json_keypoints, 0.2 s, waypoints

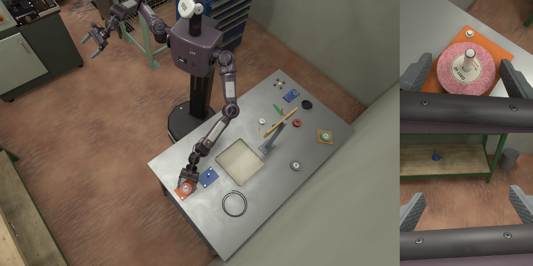R 400 -537 1263, 74 -45 -50, -43 -89 15, 110. L 756 338 848, 73 14 -67, 19 -98 0, 88. Base. Camera 1099 527 2352, -43 -17 -89, -47 88 5
{"right": {"points": [311.1, -483.1, 1322.8, 428.3, -479.1, 1253.0, 372.0, -594.6, 1272.8]}, "left": {"points": [668.0, 321.8, 927.7, 766.0, 285.2, 847.9, 745.5, 391.5, 847.3]}, "base": [0.0, 0.0, 0.000]}

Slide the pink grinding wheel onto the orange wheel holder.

{"right": {"points": [311.5, -483.1, 1322.5, 428.7, -479.1, 1252.8, 372.4, -594.6, 1272.7]}, "left": {"points": [660.3, 320.5, 949.8, 760.4, 273.3, 869.9, 735.7, 400.9, 869.3]}, "base": [0.0, -0.1, 0.000]}
